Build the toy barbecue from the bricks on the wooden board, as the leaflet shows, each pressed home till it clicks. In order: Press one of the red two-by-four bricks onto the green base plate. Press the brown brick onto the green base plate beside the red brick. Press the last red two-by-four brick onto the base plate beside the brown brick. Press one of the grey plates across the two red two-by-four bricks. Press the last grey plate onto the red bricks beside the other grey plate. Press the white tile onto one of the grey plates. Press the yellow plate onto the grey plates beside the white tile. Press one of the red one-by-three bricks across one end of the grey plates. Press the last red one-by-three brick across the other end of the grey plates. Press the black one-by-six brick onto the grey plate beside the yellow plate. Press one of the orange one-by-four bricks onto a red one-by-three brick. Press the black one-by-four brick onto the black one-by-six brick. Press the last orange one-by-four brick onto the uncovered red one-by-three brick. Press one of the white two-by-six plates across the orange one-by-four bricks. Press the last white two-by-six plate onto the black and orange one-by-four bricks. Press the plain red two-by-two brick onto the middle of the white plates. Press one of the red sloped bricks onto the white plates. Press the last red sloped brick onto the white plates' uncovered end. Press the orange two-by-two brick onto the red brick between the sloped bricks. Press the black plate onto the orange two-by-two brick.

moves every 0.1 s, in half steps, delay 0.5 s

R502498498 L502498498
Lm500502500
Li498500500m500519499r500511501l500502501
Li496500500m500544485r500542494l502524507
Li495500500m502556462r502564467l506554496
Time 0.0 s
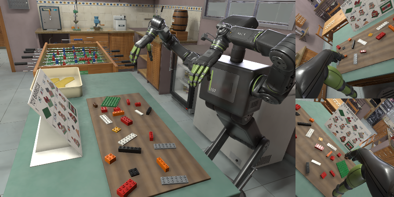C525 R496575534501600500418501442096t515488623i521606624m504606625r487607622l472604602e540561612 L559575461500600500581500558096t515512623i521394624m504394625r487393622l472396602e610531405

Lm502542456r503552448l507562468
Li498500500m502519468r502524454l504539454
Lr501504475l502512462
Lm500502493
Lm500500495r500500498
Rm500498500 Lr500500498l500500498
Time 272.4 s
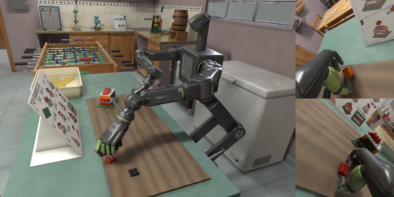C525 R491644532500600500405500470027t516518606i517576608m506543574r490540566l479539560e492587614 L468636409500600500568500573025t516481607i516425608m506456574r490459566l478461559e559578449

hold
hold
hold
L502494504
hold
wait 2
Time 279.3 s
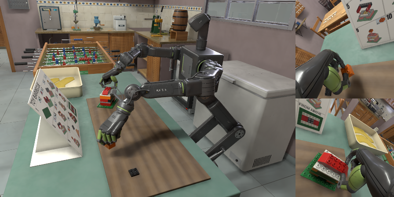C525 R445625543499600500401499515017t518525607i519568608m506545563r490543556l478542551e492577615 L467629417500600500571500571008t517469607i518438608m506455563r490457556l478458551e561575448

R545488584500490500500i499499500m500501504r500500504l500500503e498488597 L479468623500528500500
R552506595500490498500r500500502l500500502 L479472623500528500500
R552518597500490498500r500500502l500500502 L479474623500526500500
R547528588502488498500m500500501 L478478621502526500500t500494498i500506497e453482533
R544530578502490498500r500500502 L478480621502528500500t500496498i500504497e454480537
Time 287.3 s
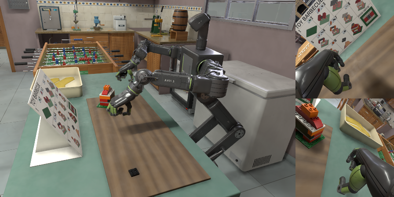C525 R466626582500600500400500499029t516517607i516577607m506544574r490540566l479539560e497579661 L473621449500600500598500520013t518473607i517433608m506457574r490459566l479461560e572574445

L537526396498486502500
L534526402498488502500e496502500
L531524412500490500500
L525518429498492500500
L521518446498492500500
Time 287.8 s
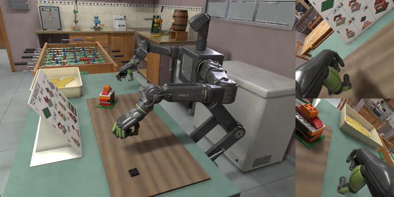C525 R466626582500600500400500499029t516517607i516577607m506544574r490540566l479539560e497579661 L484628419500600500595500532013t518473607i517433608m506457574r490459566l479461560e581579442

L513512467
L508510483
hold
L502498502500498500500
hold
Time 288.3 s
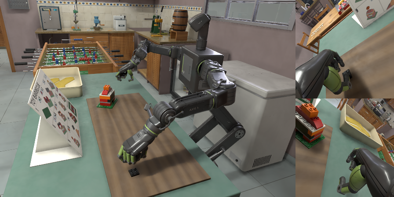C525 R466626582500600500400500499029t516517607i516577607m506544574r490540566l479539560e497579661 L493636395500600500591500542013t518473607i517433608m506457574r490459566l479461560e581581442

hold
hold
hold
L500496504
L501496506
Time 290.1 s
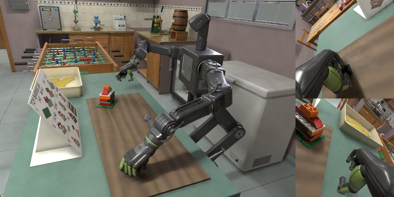C525 R466626582500600500400500499029t516517607i516577607m506544574r490540566l479539560e497579661 L494644391500600500590500543008t518469605i518436606m506457573r490460565l479461558e578584443

Li500504500
Lt500501500i500501500
Lt500498498i501504498m500500499r500500499l500500499
Lt500495497i501507497m500500497r500500497l500500497
Lt500492496i501508496l501500497
Lm500500497r500500497
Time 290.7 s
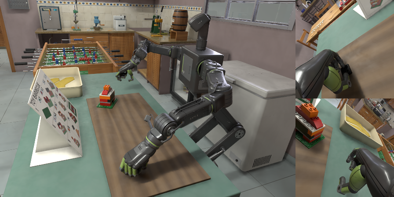C525 R466626583500600500400500499029t516517607i516577607m506544574r490540566l479539560e497579661 L494645392500600500590500543007t518469607i518437608m506457574r490460566l479461559e578584443

L502488504t501491496i502509496m500500497r500500497l501499498
L500472504t501492497i502508497m500500497l501499498
L499452508498500502500t500495498i501506498m500500497r500500497l500500498
L496440521498502502500t500496498i500504498m500500497r500500497l500500498
L484446556500506500500i500504498m500500497l500500498
L469456594500510498500m500500497r499499498
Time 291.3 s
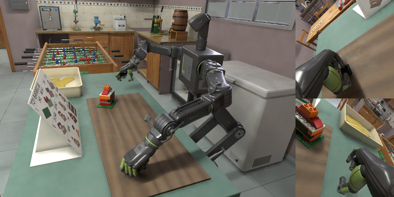C525 R466626582500600500400500499029t516517607i516577607m506544574r490540566l479539560e497579661 L494645392501600500590499543007t518469606i518437607m506457571r490460563l479461556e578584443

L465462610500512498500t500495498i501505498m500499498l500499498e508484501
L465464612500514500500t500494497i501506497m500499498r500499499e496484500
L465466612502514500500t500493497i501507497r500499499e490484503
L466468614502514500500t501492496m500499498r500499499l500499499
L465468612500514500500t501491496i502508496
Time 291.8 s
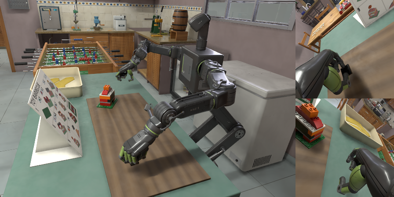C525 R466626582500600500400500499029t516517607i516577607m506544574r490540566l479539560e497579661 L493635395500600500591500542007t518469607i518438608m506457567r491460559l479460554e581581442

L464470614500514500500i502509496r500499499
L463470612500512500500t501490496r500499499
L465472612502512500500
L465472612502514500500e450474517
L465476612500514500500t501492496
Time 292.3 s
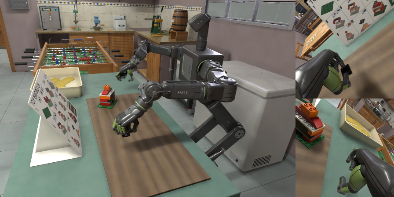C525 R466626583500600500400500499029t516517607i516577607m506544574r490540566l479539560e497579661 L482625424500600499595500531008t517469607i518438608m506456564r490459557l478459551e580577443

L464476614500512500500t500495497i500506497
L464478616500512500500t500496498i500505498
L463480612500514500500m500500501l500500501e435474537
L463482612500514500500r500500501
L464482614500514500500
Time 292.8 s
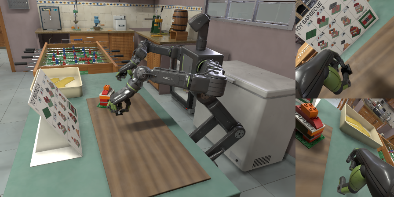C525 R466626583500600500400500499029t516517607i516577607m506544574r490540566l479539560e497579661 L471618455500600500598500519008t518469607i518438608m506455562r490457556l478458551e569573446

L466484614502514500500
L465488612502512500500e434484559
L463492610500512502500e436484565
L465498606500512502500t500495498i501505497
L470504596500512500500r500500499
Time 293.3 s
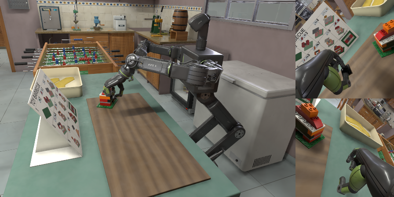C525 R466626583500600500400500499029t516517607i516577607m506544574r490540566l479539560e497579660 L458612489500600499600500505008t518469607i518438608m506455563r490457556l478458551e551566455

L476508579500510500500i501506497l501500499
L482508560500506502500t501494497m500500499
L490508537500504502500
L496508521
L499504508
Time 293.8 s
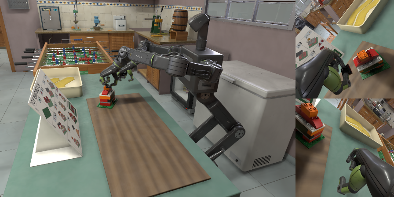C525 R466626583500600500400500499029t516517607i516577607m506544574r490540566l479539560e497579660 L447610520500600500600500492008t518469607i518438608m506455563r490457557l478458552e533563471

hold
hold
hold
hold
L504498498
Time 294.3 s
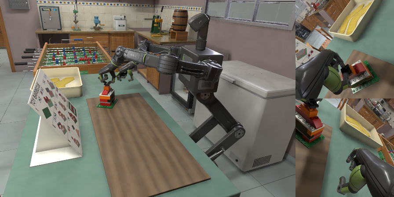C525 R466626583500600500400500499029t516517607i516577607m506544574r490540566l479539560e497579661 L442613535501600499599499486008t518469607i518438608m506455563r490457556l479458551e525564481

L504500496
hold
hold
hold
hold
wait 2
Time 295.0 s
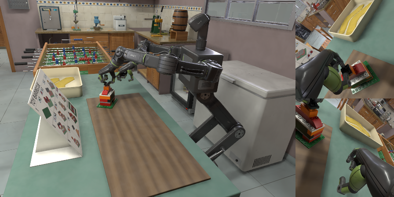C525 R466626583500600500400500499029t516517607i516577607m506544574r490540566l479539560e497579661 L442613535500600500599500486008t518469607i518438608m506455562r490457556l479458551e525565481

L504496502500504500500
L504496504500506500500
L500500500
L498504498
L498506496
L498506496e498502502
L500510498
L502512500
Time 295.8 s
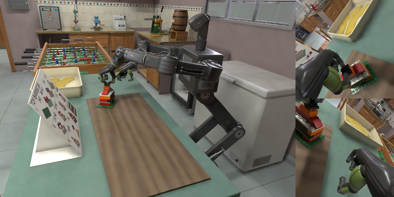C525 R466626583500600500400500499029t516517607i516577607m506544574r490540566l479539560e497579661 L442613535501600500599499484008t518469607i518438608m506455562r490457556l479458551e525565481

L504518498i501507497
L502524498t500493497
L502522500t500492497i501509496
L502518500t501491497i502509496
L502510500i502510496
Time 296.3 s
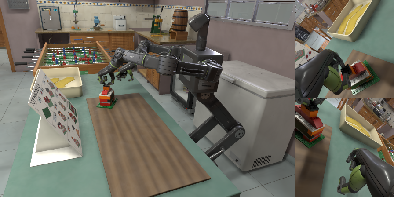C525 R466626583500600500400500499029t516517607i516577607m506544574r490540566l479539560e497579661 L441615535500600500599500484008t518469606i518438608m506455562r490457556l479458551e525565481

L502500500
Lt500491497
L504500500
hold
hold
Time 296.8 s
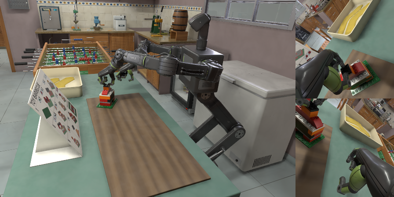C525 R466626583500600500400500499029t516517607i516577607m506544574r490540566l479539560e497579660 L441616535499600500599500484008t518469606i518438607m506455562r490457556l479458551e525566481

L504500500t500495498i501505498
L504498500500502500500t500501500i500501500
L504496500t500502500i500498500
L504494500t500505501i500495500
L504484500t499510500i499488500m500501503r500501502l500501501
L506474495t497511500i498486500m500501506r500503503l501503503
L516466482t498509500i498490500m500500507r500502506l500502505e513478489
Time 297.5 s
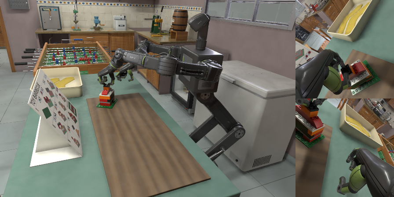C525 R466626583500600500400500499029t516517607i516577607m506544574r490540566l479539560e497579661 L441615535500600500599500484008t518469607i518438608m506455562r490457556l479458551e525566481

L531462467t499504500m500500506r500501504e527478469
L552462442m500500505r500500503l500500502e544488443
L570468422m500501504r500500502l500500502e565492425
L579474413r500500502e576496422
L581478411500500500500m500500502r500500502l500500502e581504425
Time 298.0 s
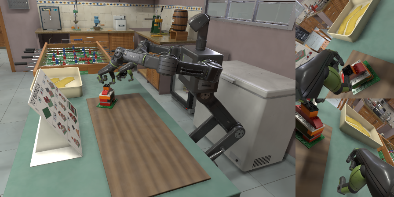C525 R466626583500600500400500499029t516517607i516577607m506544574r490540566l479539560e497579661 L442613534500600500599500483022t517479607i517427608m506456565r490459558l479459552e525565481

L579484411m500500501r500500502e587512429
L578492414r500500502l500500502e586518439
L574498418e583522449
L569502427l501500501e582524457
L556504440l501500501
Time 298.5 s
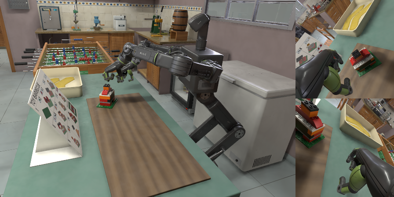C525 R466626583500600500400500499029t516517607i516577607m506544574r490540566l479539560e497579661 L454605520500600500599500483028t516483607i516423608m506456573r490460563l478461556e540561465

L544502455
L529502471
L516500484
L508498495
L504498500500500500500
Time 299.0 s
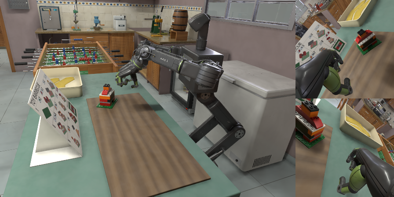C525 R466626583500600500400500499029t516517607i516577607m506544574r490540566l479539560e497579661 L477603495499600500599501483028t516483607i516423608m506456574r490460565l478461559e565566448

hold
hold
hold
hold
L500498504
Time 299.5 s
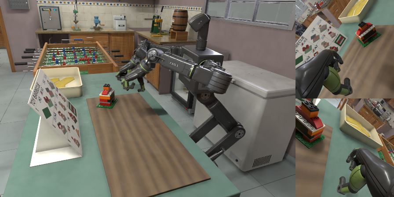C525 R466626583500600500400500499029t516517607i516577607m506544574r490540566l479539560e497579661 L484603487500600500599500483028t516483607i516423608m506456574r490460566l479461560e574570445

hold
hold
hold
hold
hold
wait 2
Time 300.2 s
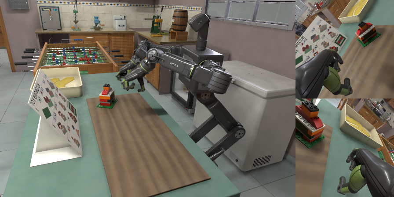C525 R466626583500600500400500499029t516517607i516577607m506544574r490540566l479539560e497579660 L484604487500600500599500483028t516483607i516423608m506456574r490460566l479461560e574570445

hold
hold
hold
hold
hold
